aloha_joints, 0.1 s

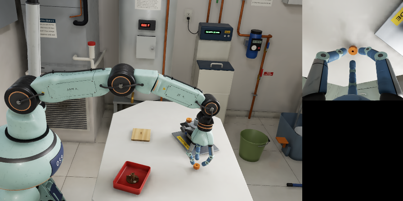R joints -2 66 39 -7 72 -24, 674 -4 42, -5 -11 -99, 88 47 -10, 35, tips 0 -25 147, 22 12 147, -22 13 147. Torso joints 302. Base. Camera 474 -980 807, -1 89 -45, 100 4 5
[-0.036, 1.153, 0.682, -0.122, 1.263, -0.420, 0.24, 0.000, -0.025, 0.147, 0.022, 0.012, 0.147, -0.022, 0.013, 0.147, 0.302, 0.000, 0.000, 0.000]

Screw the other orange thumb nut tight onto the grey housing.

[-0.035, 1.183, 0.669, -0.124, 1.252, -0.419, 0.24, 0.000, -0.025, 0.147, 0.022, 0.012, 0.147, -0.022, 0.013, 0.147, 0.302, 0.000, 0.000, 0.000]
